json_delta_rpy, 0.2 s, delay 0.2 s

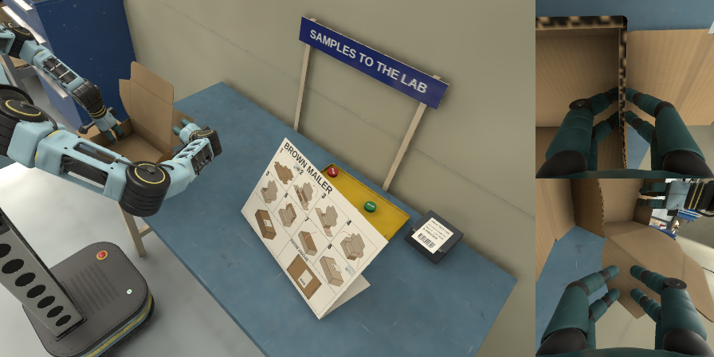R 500 -146 159, 17 87 -47, -28 50 82, 13, tips 18 -15 131, 19 15 131, -19 16 131, -19 -15 131. L 370 135 25, 21 1 -98, -6 100 0, 0, tips 18 4 130, 19 -8 131, -19 -7 129, -19 6 129. Base. Camera 18 -972 956, 51 45 -73, 71 -70 6

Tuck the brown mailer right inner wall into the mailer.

{"right": {"position": {"x": -20.4, "y": -32.8, "z": 7.9}, "rotation": {"roll": 0.3, "pitch": 0.4, "yaw": -0.1}, "grip": 0.14, "thumb": {"thumb_x": 0.0, "thumb_y": -2.5, "thumb_z": 0.0}, "index": {"index_x": 0.0, "index_y": 1.6, "index_z": 0.5}, "middle": {"middle_x": 0.0, "middle_y": 2.8, "middle_z": -0.2}, "ring": {"ring_x": 0.0, "ring_y": -2.5, "ring_z": -0.3}}}
